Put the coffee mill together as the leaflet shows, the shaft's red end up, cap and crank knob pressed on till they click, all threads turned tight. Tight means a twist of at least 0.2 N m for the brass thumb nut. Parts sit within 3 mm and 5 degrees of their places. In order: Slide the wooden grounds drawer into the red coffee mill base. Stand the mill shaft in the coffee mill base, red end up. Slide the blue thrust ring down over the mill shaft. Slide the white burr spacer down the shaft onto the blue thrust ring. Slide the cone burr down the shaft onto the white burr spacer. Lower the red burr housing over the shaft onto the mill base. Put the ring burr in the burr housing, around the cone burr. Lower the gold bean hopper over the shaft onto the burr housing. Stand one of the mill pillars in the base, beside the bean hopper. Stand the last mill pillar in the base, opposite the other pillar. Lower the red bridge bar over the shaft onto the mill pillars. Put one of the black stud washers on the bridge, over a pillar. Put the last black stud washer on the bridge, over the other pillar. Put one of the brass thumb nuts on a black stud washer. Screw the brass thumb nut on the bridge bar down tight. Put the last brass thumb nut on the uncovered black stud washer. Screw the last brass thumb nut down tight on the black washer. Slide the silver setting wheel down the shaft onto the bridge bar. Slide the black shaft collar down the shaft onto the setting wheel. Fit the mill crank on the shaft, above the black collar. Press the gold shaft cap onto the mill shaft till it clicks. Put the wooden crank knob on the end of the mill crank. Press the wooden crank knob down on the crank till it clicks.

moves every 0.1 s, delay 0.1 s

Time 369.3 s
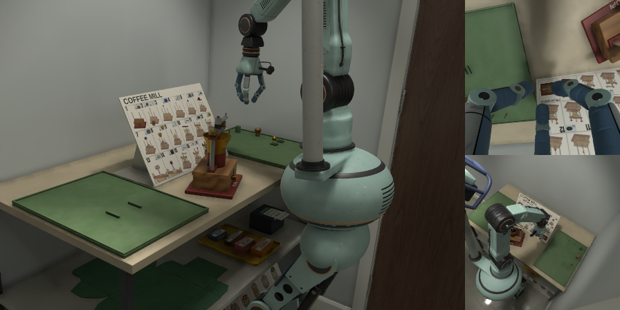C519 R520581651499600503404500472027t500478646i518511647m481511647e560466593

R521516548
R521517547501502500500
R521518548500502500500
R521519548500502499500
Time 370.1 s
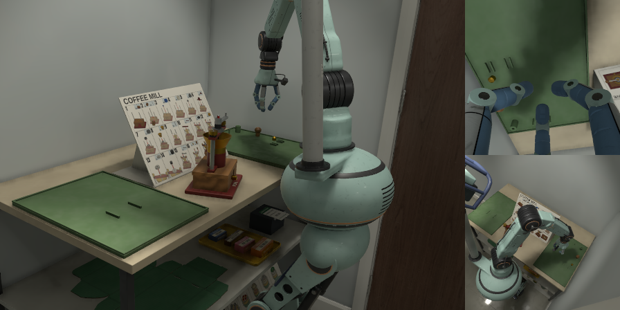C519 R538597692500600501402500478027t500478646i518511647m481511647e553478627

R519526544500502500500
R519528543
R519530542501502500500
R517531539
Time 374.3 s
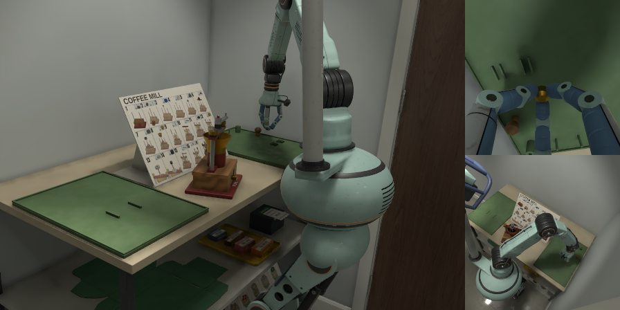C519 R541615698500600501402500480013t500485646i512507647m488507646e551488641

R480477455499498500500
R480477455
R480478456499498500500
R480478456
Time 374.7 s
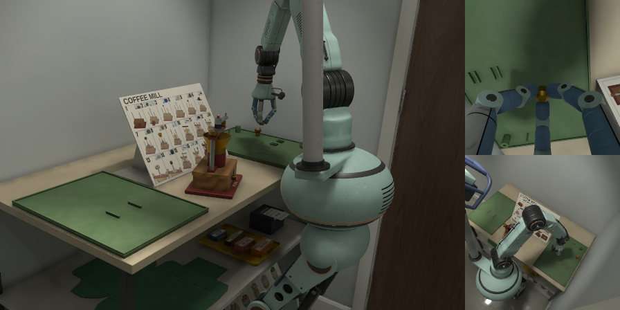C519 R532605678500600501403500477013t500485646i512507647m488507646e549477624

R480478456499498500500
R480478455
R479478455499498500500
R479479456
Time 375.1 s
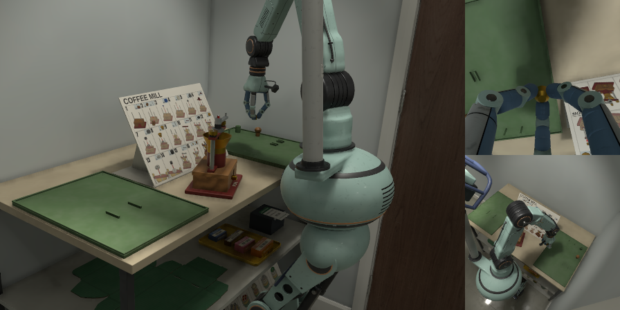C519 R523595658500600501403501474013t500485646i512507647m488507646e552470606

R480479456499498501500
R480479455
R479479455498498500500
R478480455498498500500
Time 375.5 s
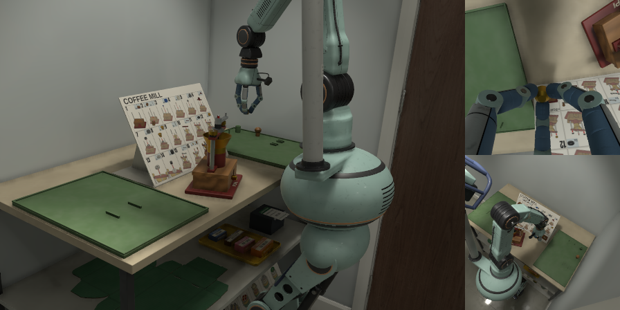C519 R514586638500600501404500472013t500485646i512507647m488507646e560466593

R478480454499498500500
R479480454499498500500
R479480454
R479482454498499501500
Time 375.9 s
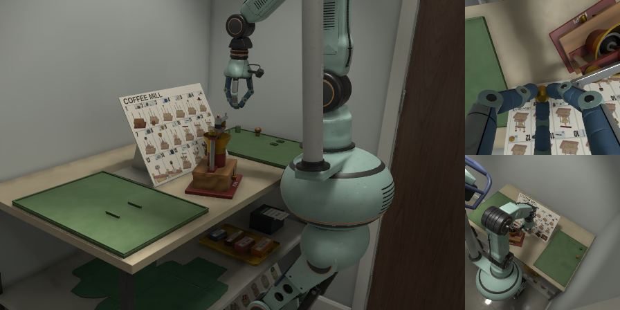C519 R505578618500600501405501470013t500485646i512507647m488507646e568465587

R478483454498498501500
R478485455499498500500
R480488457
R483495465
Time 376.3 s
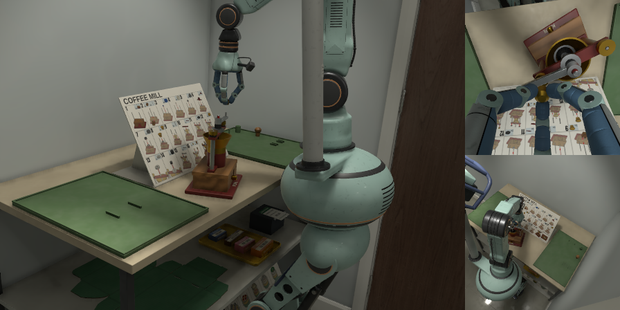C519 R496571599500600501405501467013t500485646i512507647m488507646e570465589

R487502474
R493508485
R497511494t500510495i485493491m512492493
R499507498
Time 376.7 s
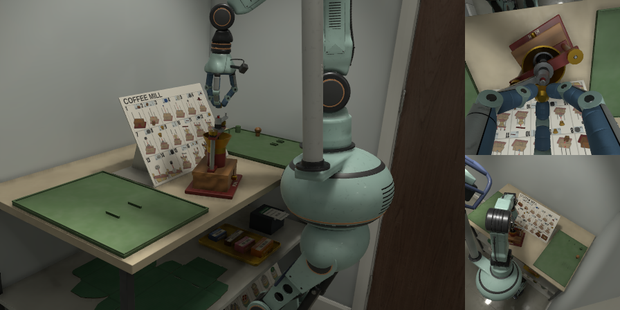C519 R493574591500600501405500467013t500485646i512507647m488507646e565465590

hold
R500500500
hold
hold
R500504501
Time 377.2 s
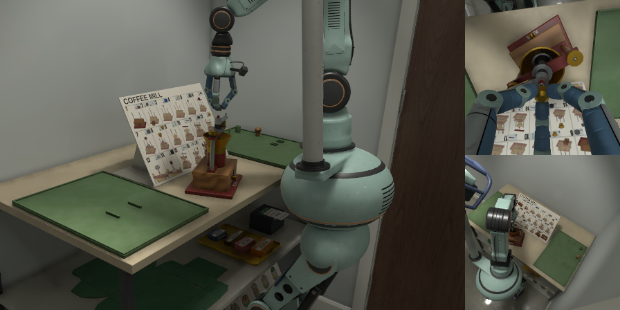C519 R493575591500600500405500467012t500485646i512507646m488507646e565465590

R500509501
R500510500
R500509500
R500508500
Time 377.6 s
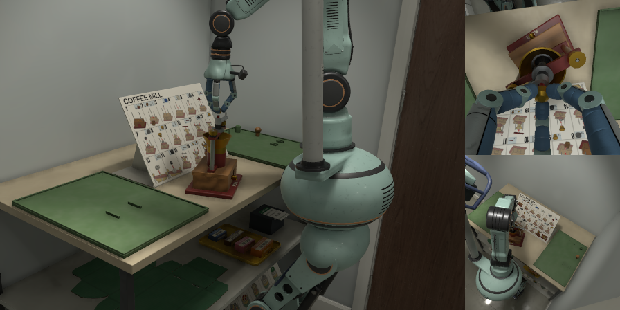C519 R492578591500600500405500467012t500485646i512507646m488507646e562465590

R500507500
hold
R500501500
hold
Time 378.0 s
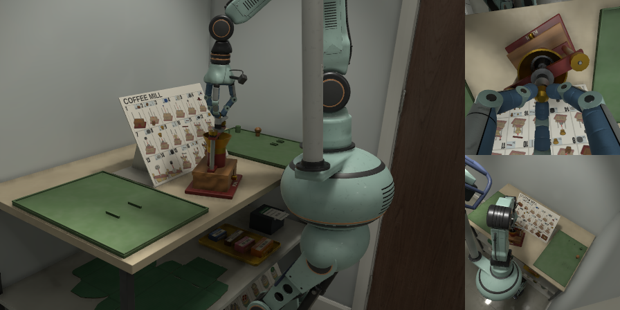C519 R492580591500600500405500467012t500485646i512507646m488506646e561465590

hold
Rt500516492i480489487m520489488
Rt500520488i475486482m525487483
R500502500i474486481m525486482
R500504500t500520488
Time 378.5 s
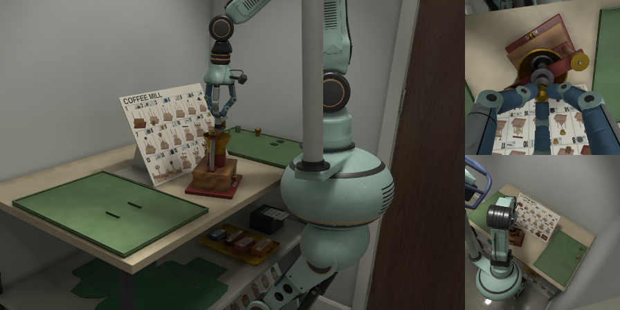C519 R493581591500600500405500467012t500486646i512507646m488507646e561465590

R500505500t500519489
R500507500
hold
hold
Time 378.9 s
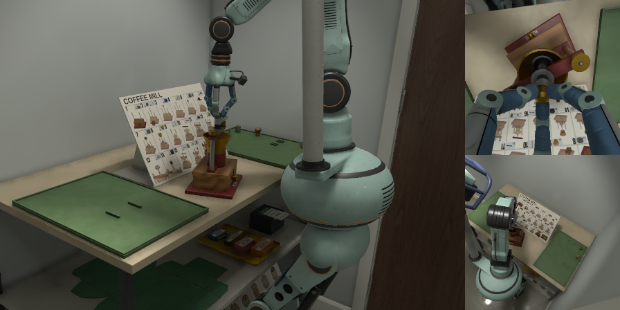C519 R493581591500600500405500467011t500486645i511507646m489507646e561466590

R500503500t500515492i480489487m519489488
R500501500t500505498i493496497m507496497
R500501500t500499500i501500500m499500500
R500500500t500497500i502501500m498501500
R500495500t500495500i504502500m496502500
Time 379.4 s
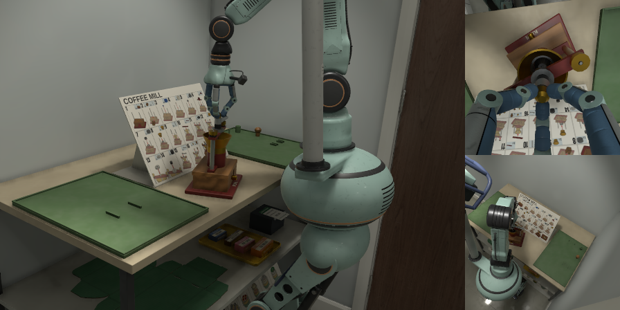C519 R493581591500600500405500467015t500484646i513508647m487508647e561466590

R500488499t500494500i506504500m494504500
R500485499t500495501
R500486500t500498501i503502500m497502500
R500492501
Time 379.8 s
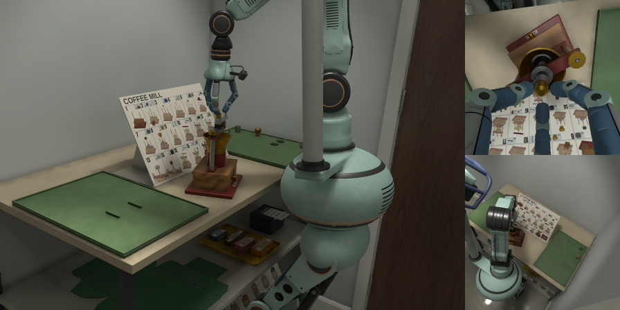C519 R493576591500600500405500467027t500478646i518511646m482511646e565465590

hold
hold
hold
R502495506t500493500i506503500m494503500
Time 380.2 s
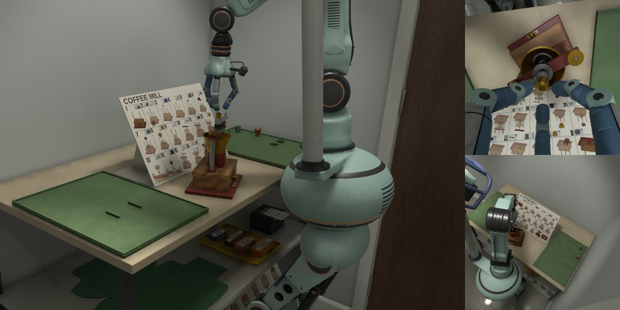C519 R493575591500600500405500467028t500478647i519511646m481511646e565465590

R504490515
R508490528501501500500
R511494539501502499500
R513498546501503499500
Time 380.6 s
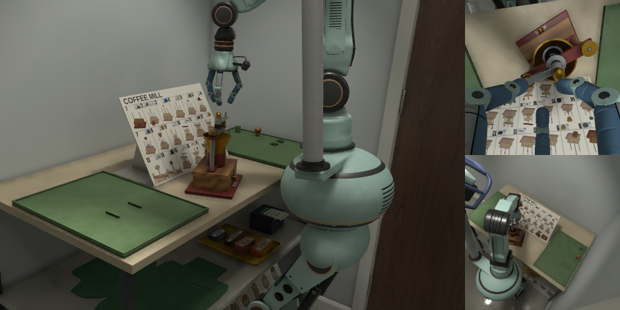C519 R496571603500600500405500469041t500471647i524514646m476514646e569465589

R515501550501503499500
R515503550501504500500
R515505550501505500500
R515507550502505499500
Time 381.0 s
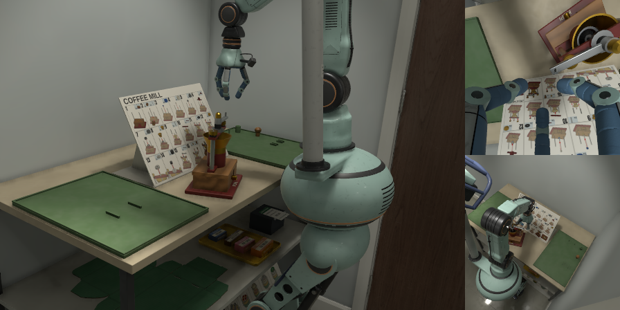C519 R502572624500600500403500474041t500471647i525514646m475514647e567465588

R514509551502505499500
R514510550502505500500
R515511550502505500500
R515513549502505499500
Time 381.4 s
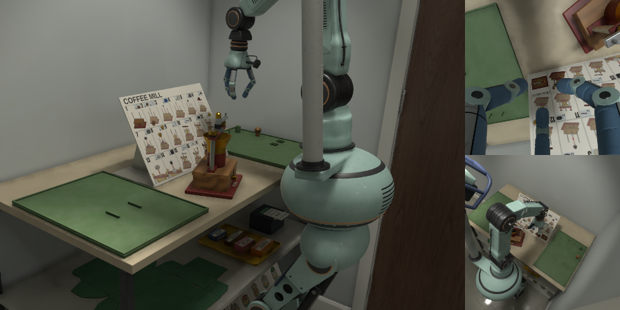C519 R509576646500600501402500482041t500471647i525514646m475514647e559466594

R514514550501505499500
R514515549501505499500
R514515549502505499500
R514516548502505500500
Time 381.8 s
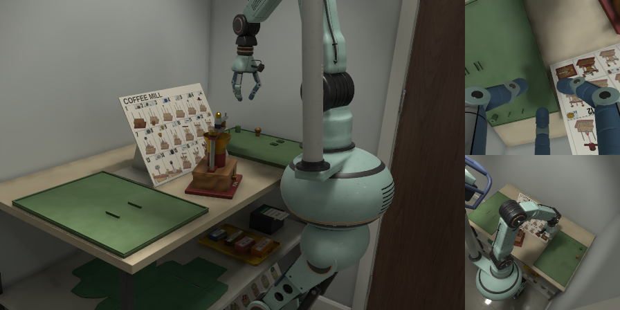C519 R515582668501600502401501489041t500471647i525514646m475514647e552470607

R514517548502505500500
R514518548502504500500
R513519548502504499500
R513520547501505499500
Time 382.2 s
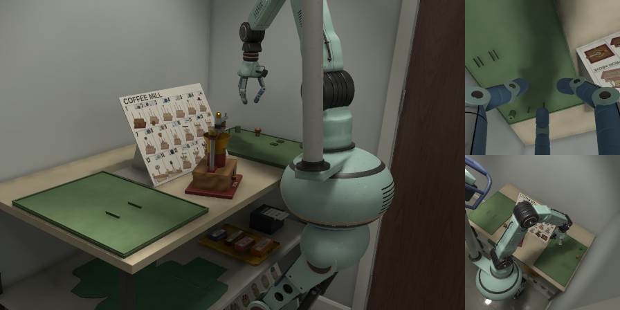C519 R521589689502600503400502496041t500471647i525514646m475514647e548477623

R513521546501505500500
R514523546502505500500
R513524546502505500500
R512525545502505500500
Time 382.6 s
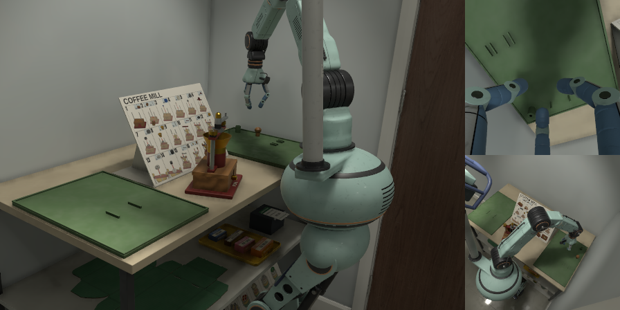C519 R527598709502600503400502503041t500471647i525514646m475514647e547487639

R513527545502505499500
R512528542501504499500
R511530540501503500500
R509530533
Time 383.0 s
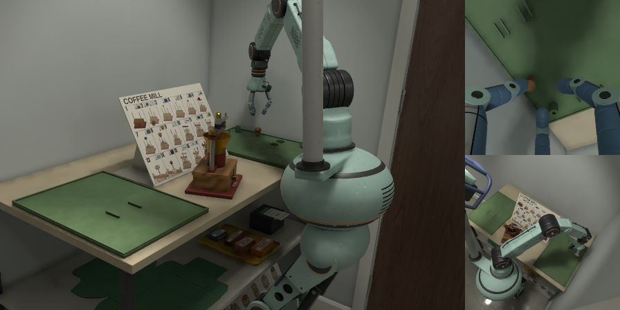C519 R533612730503600504401502510041t500471647i525514646m475514647e547502654

R507527525
R504521515
R502516508
R500509503
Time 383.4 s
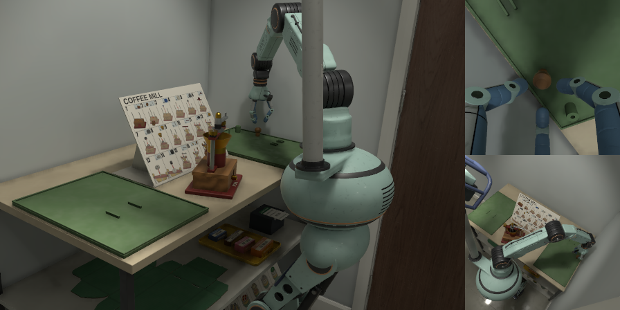C519 R535620736503600504401502510041t500471647i525514646m475514647e548512661

R500503501
hold
hold
R500508500
R500517500500501500500
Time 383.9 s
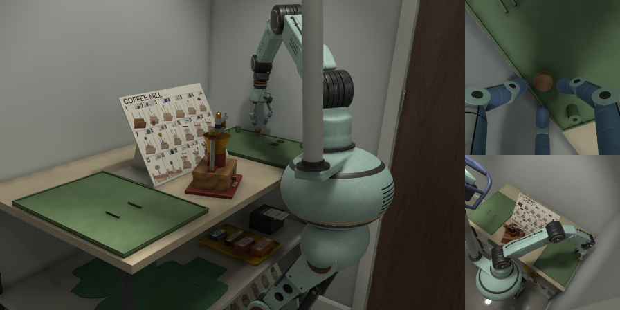C519 R535621736503600505401502510041t500471647i525514646m475514647e548513662

R500523500
R500524500
R500521499
R500514500
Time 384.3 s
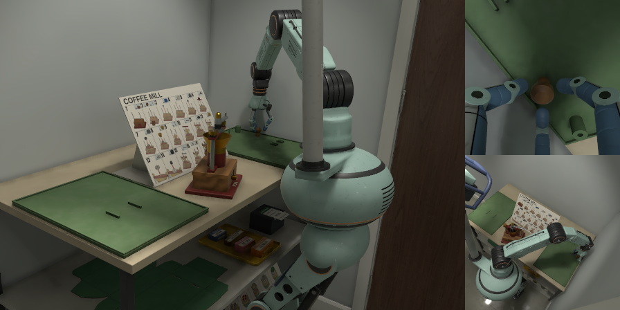C519 R535631736503600505401502511041t500471647i525514646m475514647e547518665

R500507500
R500502500
hold
hold
Rt500506500i496498500m504498500
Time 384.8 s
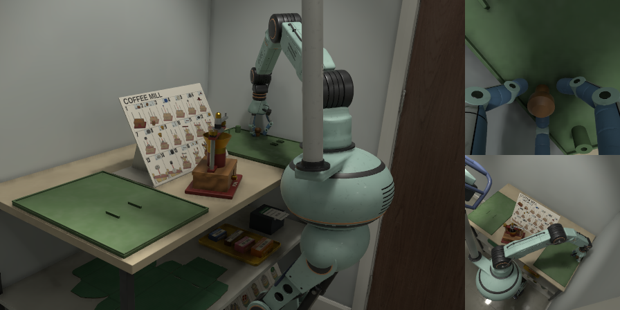C519 R535633736503600505401502511041t500471647i525514646m475514647e547519665

hold
Rt500506500i496498500m504498500
Rt500506500i496498500m504498500
Rt500505500i496498500m504498500
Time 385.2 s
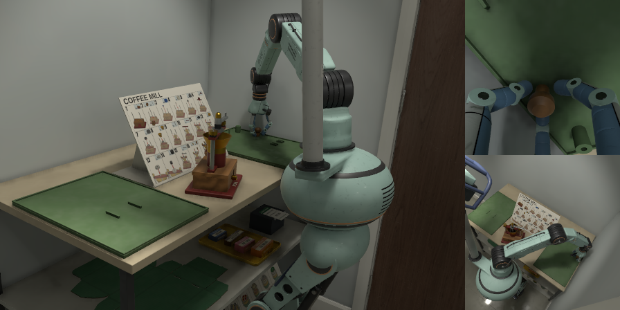C519 R535633736503600505401502511030t500479647i520512647m480512647e547519665

Rt500505500i496497500m504497500
Rt500505500i496497500m504497500
Rt500505500i496497500m504497500
Rt500506500i496498500m504498500
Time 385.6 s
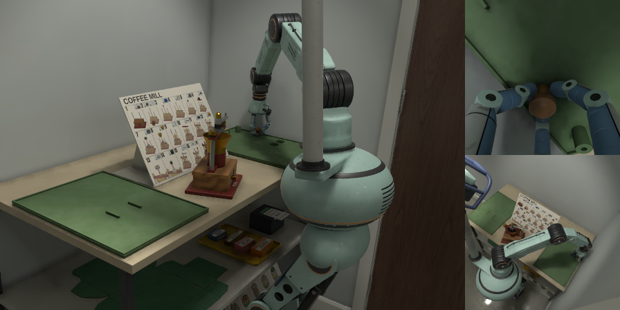C519 R535633736503600505401502511017t500486647i515509647m485509647e547519665

Rt500506500i495498500m505498500
Rt500502499i497499499m503499499
Rt500506496i493496495m508495495
Rt500510494i488493492m513492492
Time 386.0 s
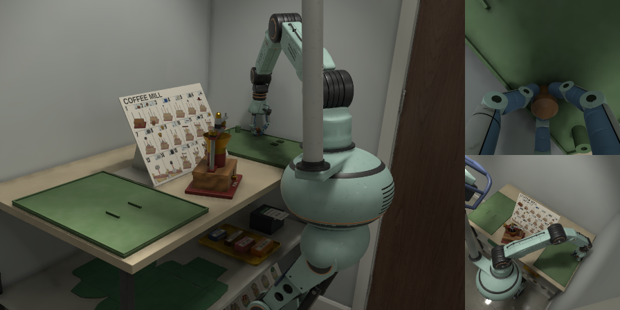C519 R535633736503600505401502511015t500487647i514508647m486509647e547519665

Rt500511494i487492492m515491491
hold
Ri488493494
hold
hold
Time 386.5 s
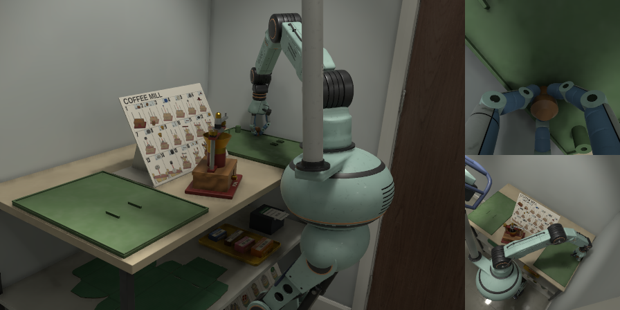C519 R535633736503600505401502511013t500488646i513507646m486508646e547519665

R500493498
R499485495
R496479485500501500500
R492476474500502500500
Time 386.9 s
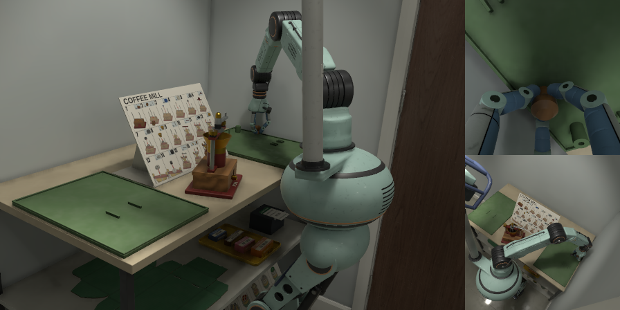C519 R534628733503600505401502511013t500488646i513507646m486508646e547514662

R489474465500504500500
R488474459499506500500
R487474456499507500500
R487475455499508500500
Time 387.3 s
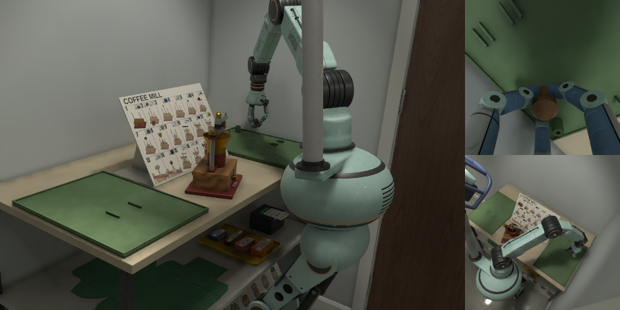C519 R530618718503600505402502518013t500488646i513507646m486508646e545498650

R487476455498508501500
R487477455498509501500
R487477456499509500500
R486477456499508500500
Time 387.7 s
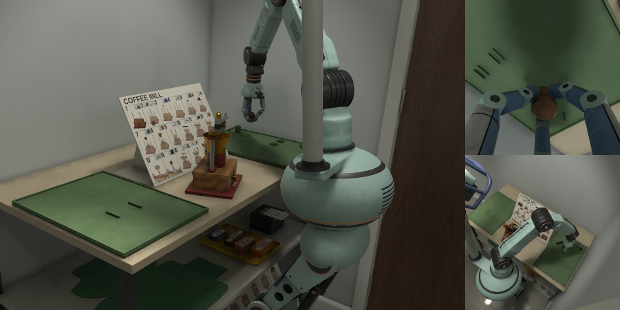C519 R524608698502600504405501531013t500488646i513507646m486508646e544485634

R486478455498508501500
R487478455498509501500
R487477455499509500500
R486478455499508500500
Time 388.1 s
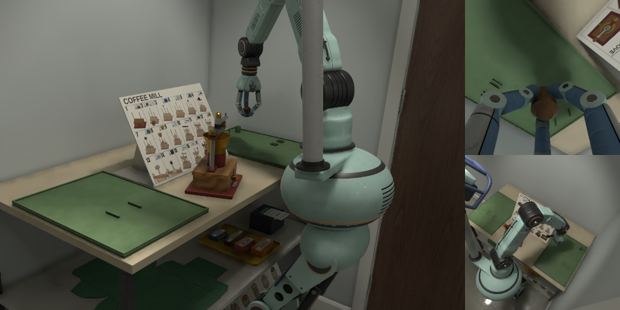C519 R518598678502600503410500543013t500488646i513507646m486508646e546475618

R486479454499509501500
R486479454499509501500
R486478454498508501500
R486479455498508501500
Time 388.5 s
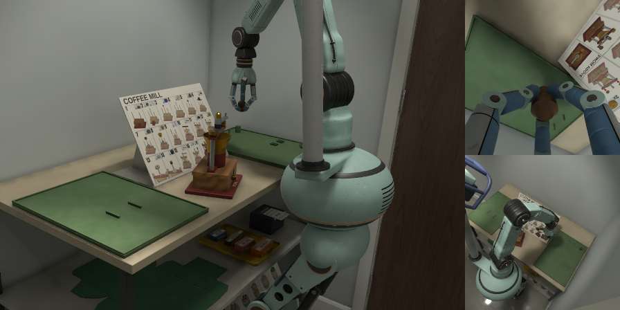C519 R511587655501600503417499555013t500488646i513507646m486508646e552469603

R486480455499509500500
R486480454499509500500
R486480453499508501500t500509495i488494493
R486482452499507501500
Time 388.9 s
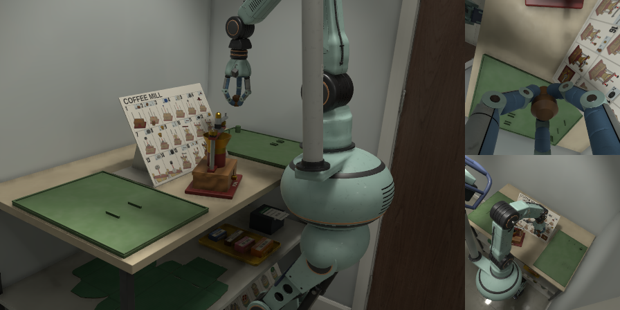C519 R506579637501600503424499564013t500488646i513507646m486508646e561466591

R486485455498506501500
R486488458498504500500
R489495466499502500500
R492503475
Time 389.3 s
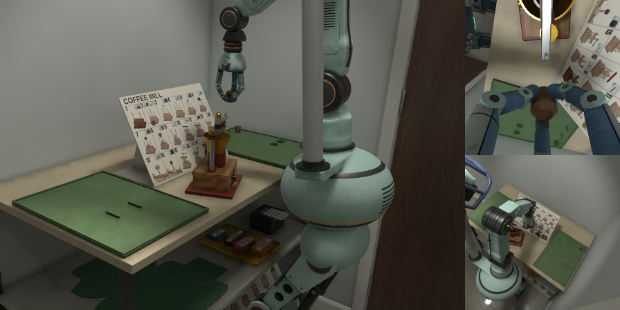C519 R501574618501600502429499570013t500488646i513508645m486508646e567465588

R495508486
R498510495
R499507498
Ri489495494
